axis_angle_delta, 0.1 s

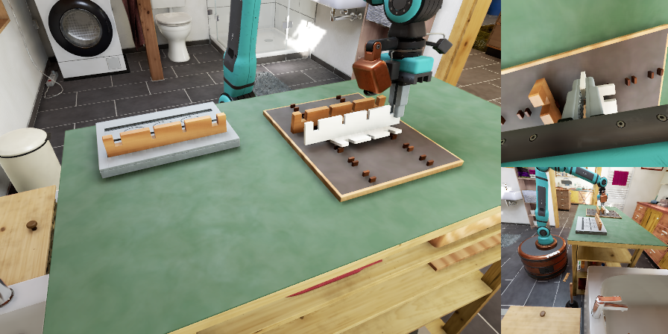R 600 411 913, 18 8 -98, 89 41 19, 6. Base. Camera 1261 112 1253, -79 -4 -62, -5 100 0

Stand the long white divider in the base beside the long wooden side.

position: -0.1 0.0 0.8; rotation: -0.55 -0.82 0.15 0.1; gripper: 0.0
